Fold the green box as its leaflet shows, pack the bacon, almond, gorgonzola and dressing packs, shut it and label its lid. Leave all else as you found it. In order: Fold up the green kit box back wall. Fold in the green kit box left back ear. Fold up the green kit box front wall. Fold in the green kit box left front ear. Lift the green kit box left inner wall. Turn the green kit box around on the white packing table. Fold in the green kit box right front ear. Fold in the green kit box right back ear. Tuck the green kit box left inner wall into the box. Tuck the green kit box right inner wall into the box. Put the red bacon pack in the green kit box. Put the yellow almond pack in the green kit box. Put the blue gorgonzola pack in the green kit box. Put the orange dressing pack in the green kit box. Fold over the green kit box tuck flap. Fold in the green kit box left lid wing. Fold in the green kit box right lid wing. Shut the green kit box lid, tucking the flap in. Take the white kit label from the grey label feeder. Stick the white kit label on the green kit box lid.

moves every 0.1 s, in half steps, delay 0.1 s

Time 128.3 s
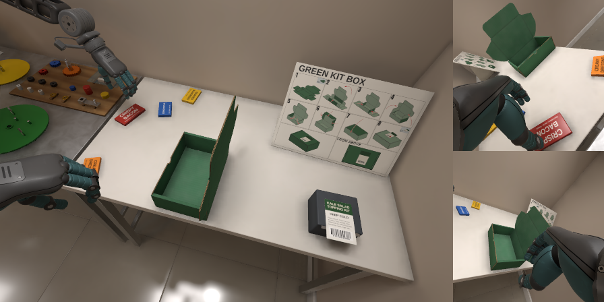C552 R440588297514598511578482560030t515524625i521569625m504570625r488570621e336532235 L411631415500600500414500551074t515498625i521409625m504408625r488408622e311548451

L504588504m500499500e553526551
L504582502e546526529
L502574501500502500500e536526509
L500564500e527524500
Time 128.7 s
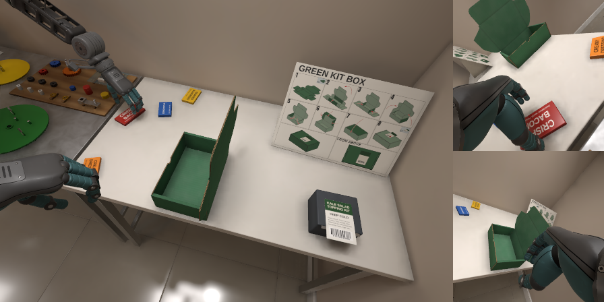C552 R440588297514598511578482560030t515524625i521569625m504570625r488570621e336532235 L412649416500600500414500552078t515500624i521407625m504406625r488407622e321554461

L502550501e521518497
L500528500e513510497
L500510500t500495500i500506500m500506500r500505500e504504497
Lt500489500i500513500m500512501r500511500
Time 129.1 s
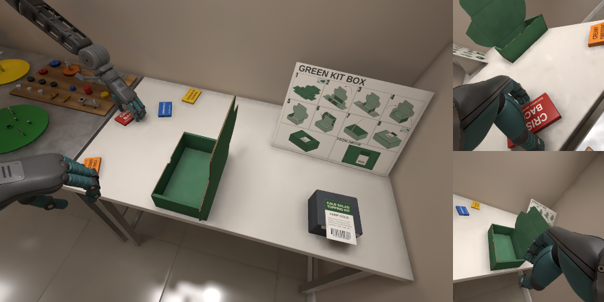C552 R440588297514598511578482560030t515524625i521569625m504570625r488570621e336532235 L412657416500600500415500552077t515500624i521407625m504407625r488407622e325558461

Lt500489500m500512501r500511500
Lt500489500i500512500m500512500r500511500
Lt500489500i500505500m500506500r500505500
Li500505500m500505500r500505500
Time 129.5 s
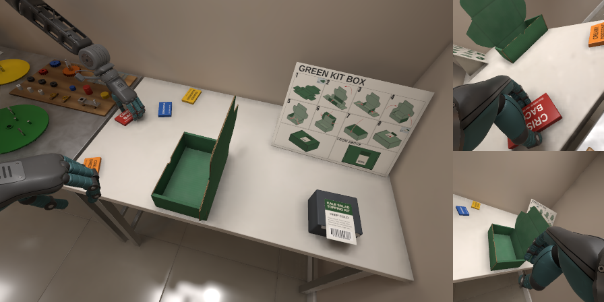C552 R440588297514598511578482560030t515524625i521569625m504570625r488570621e336532235 L412657416500600500415500552055t515490624i521421625m504419625r488420622e325558460

Lt501500500i500501500m500499500r500505500
Lt500497500i500504500m500501500r500501500
Lt501492499i500506499m500502499r500502499
Lt500488499i500506499m500503499
